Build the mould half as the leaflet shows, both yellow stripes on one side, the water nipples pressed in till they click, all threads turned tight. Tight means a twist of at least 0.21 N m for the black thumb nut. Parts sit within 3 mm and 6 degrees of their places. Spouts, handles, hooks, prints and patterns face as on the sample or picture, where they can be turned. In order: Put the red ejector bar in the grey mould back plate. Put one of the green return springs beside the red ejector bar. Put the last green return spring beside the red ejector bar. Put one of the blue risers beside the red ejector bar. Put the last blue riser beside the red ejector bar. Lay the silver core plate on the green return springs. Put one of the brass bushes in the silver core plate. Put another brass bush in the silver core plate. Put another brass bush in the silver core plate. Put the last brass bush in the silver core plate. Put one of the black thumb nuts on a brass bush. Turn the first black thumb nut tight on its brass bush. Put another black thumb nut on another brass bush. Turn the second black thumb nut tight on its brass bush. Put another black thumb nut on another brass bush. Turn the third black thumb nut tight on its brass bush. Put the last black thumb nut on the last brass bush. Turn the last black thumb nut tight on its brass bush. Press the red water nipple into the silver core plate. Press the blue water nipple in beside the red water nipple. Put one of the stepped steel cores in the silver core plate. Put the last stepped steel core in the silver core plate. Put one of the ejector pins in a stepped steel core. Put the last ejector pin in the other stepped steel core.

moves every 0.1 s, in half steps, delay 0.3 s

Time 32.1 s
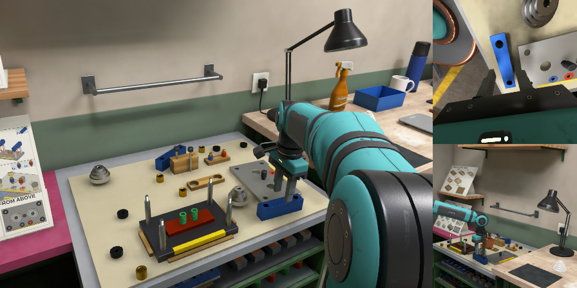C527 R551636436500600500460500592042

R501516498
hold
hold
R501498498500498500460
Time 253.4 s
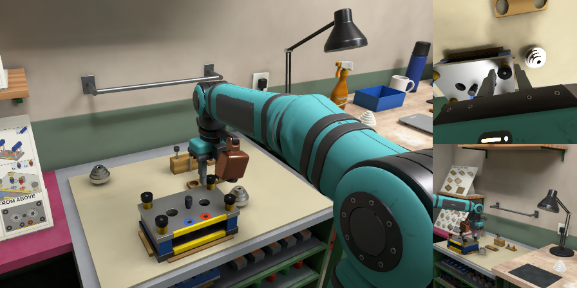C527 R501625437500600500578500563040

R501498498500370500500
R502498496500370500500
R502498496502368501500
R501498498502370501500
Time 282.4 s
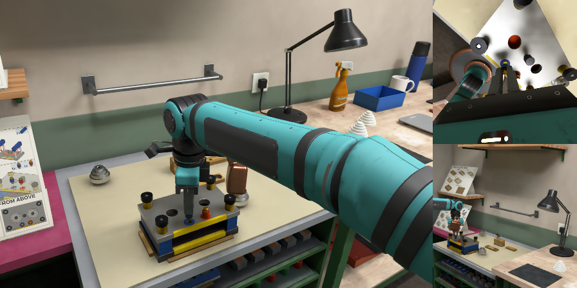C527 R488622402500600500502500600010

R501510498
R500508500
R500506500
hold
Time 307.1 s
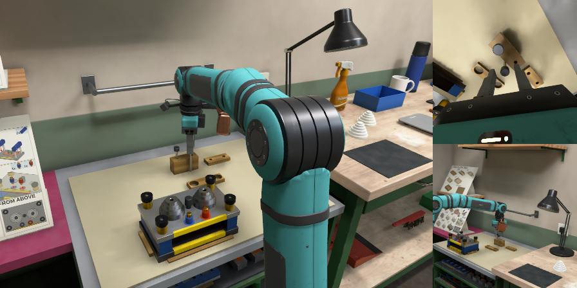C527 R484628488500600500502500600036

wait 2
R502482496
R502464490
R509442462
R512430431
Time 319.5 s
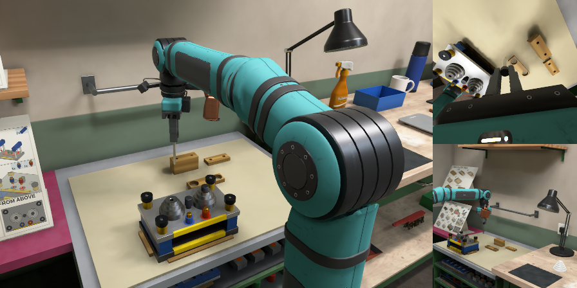C527 R475603452500600500502500600017

R509474372
R508478378
R507488400
R505496423
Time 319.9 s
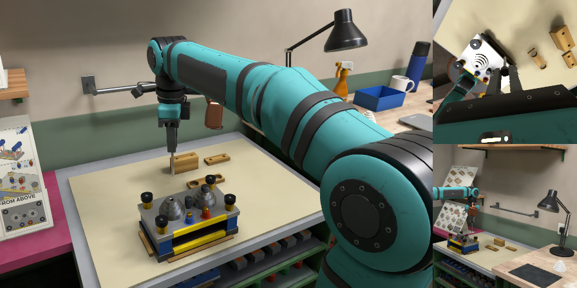C527 R476598429500600500502500600017

R503504455
R502504477
hold
hold
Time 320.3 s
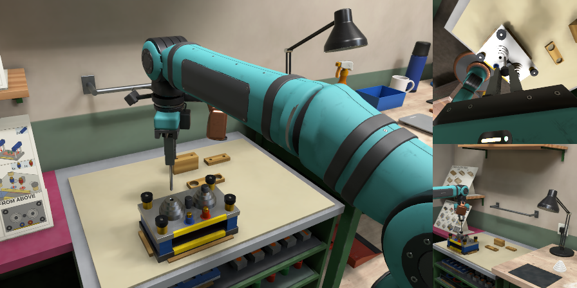C527 R477597411500600500502500600017

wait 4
R502500501
hold
hold
hold
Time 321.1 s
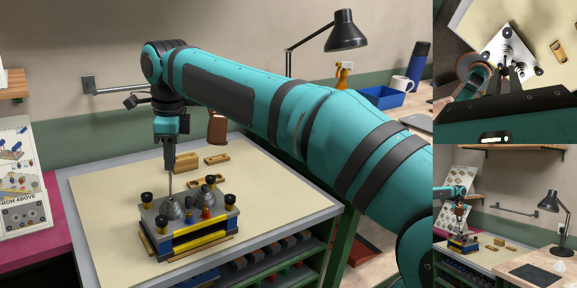C527 R477597410500600500501500600017

hold
R502500496
R504504497
R504508497
R503508499
R501510498
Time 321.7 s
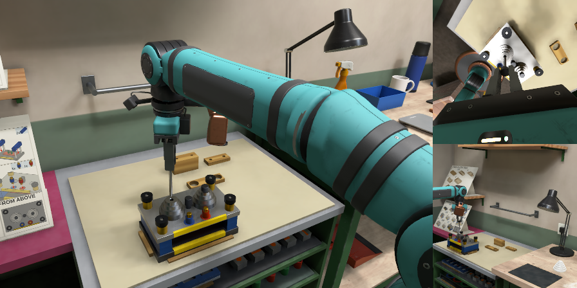C527 R477598410500600500501500600017

R501510498
R501510498
R501510498
R501508498
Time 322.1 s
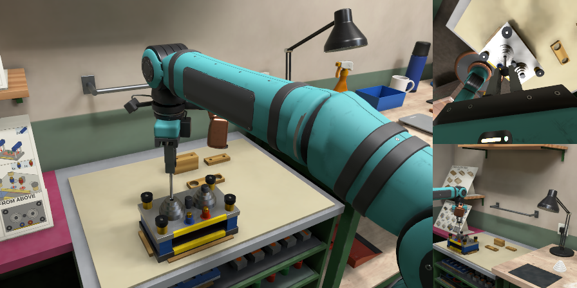C527 R477600410500600500501500600017

R501506498
hold
R503500499
hold
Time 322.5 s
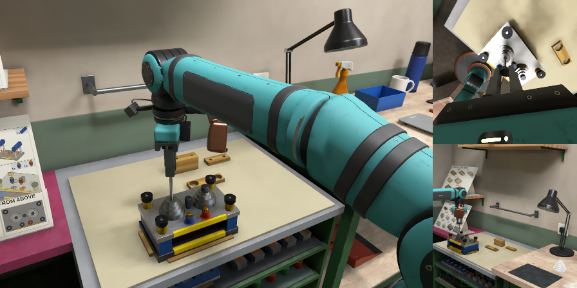C527 R477602410500600500501500600017

hold
R501498498
R501500498
R501510498
R501524498
R501536498
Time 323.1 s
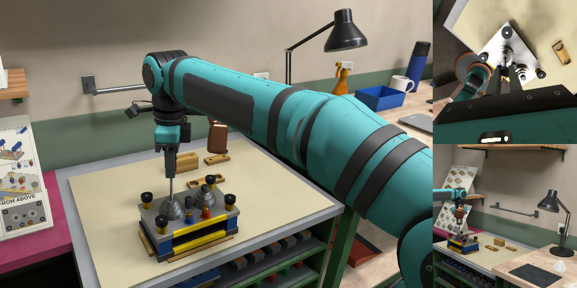C527 R477602410500600500501500600017

R501544498
R501548498
R501550498
R501546498
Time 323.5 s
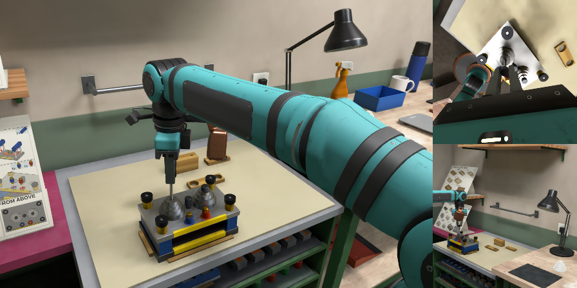C527 R477608410500600500501500600017

R503540499
R503528499
R501518498500500500512
R501508498
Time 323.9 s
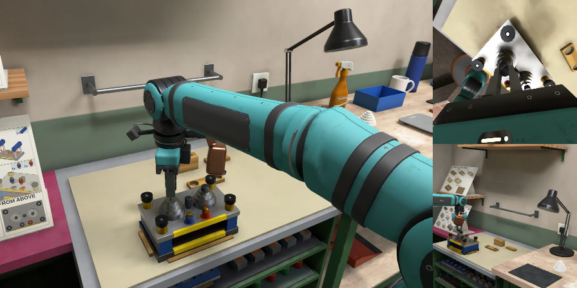C527 R477617410500600500501500600017

hold
hold
hold
hold
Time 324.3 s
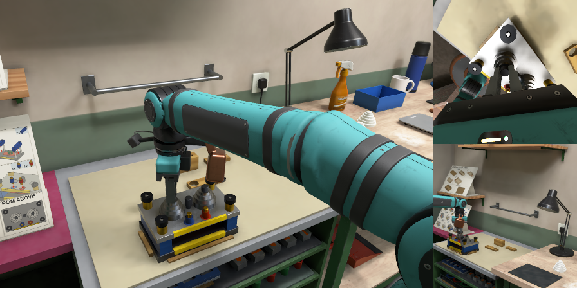C527 R477620410500600500501500600025

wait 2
R501488498
R501472498500500500540
R501446498500500500540
R501424498500500500540
R501414498500500500528
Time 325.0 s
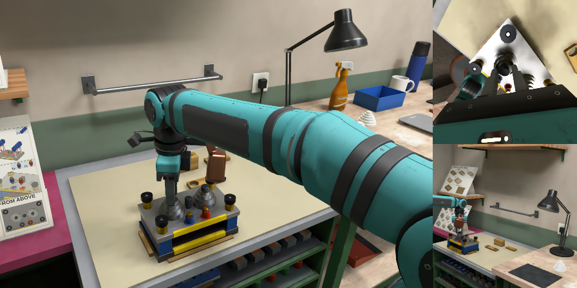C527 R477619410500600500501500600029

R503416499
R503434499
R501452498
R500470500
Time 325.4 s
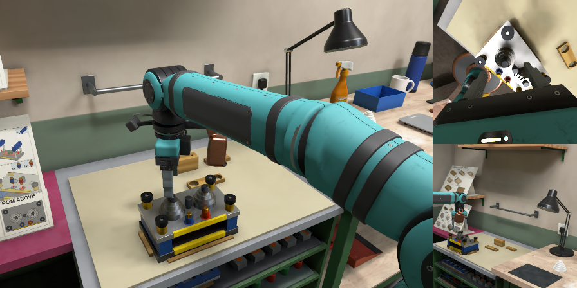C527 R477606410500600500502500600080

R500482500
hold
hold
R501498498502500501500
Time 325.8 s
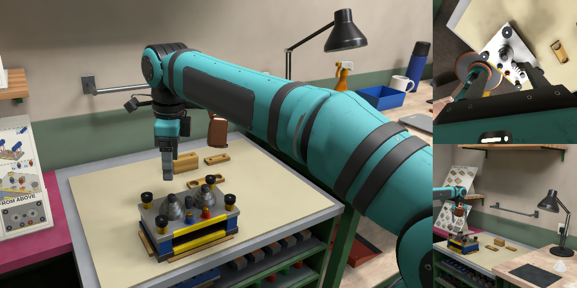C527 R477598410500600500501500600080

hold
hold
hold
hold
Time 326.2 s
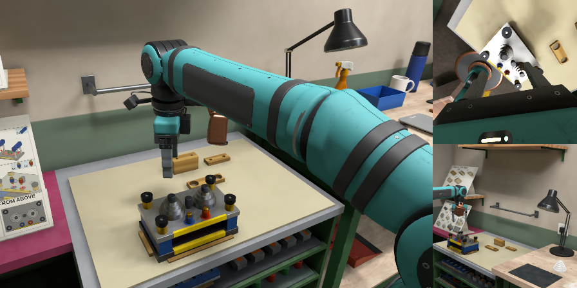C527 R477597410500600500501500600080

hold
hold
hold
hold
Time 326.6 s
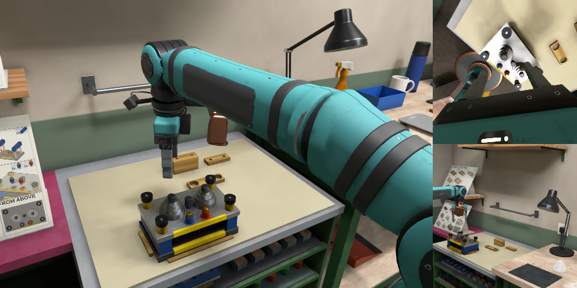C527 R477597410500600500501500600080

hold
hold
hold
hold
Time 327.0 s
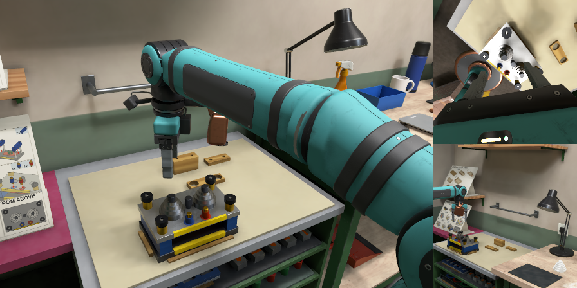C527 R477597410500600500501500600080

done
